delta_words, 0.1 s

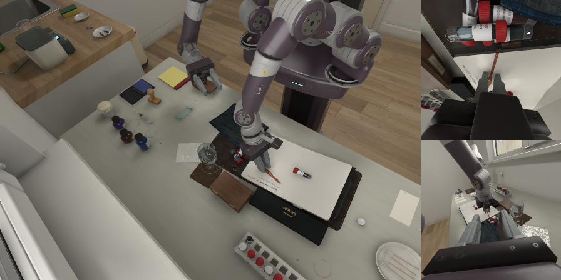R -75 582 635, 41 17 -90, -91 -1 -42, 46. L 83 740 400, 24 92 -31, 81 -1 59, 15. Camera 768, -11 81 58, 99 14 0

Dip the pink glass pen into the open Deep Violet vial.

R right 0 L right 0 tipaway 0 open 1
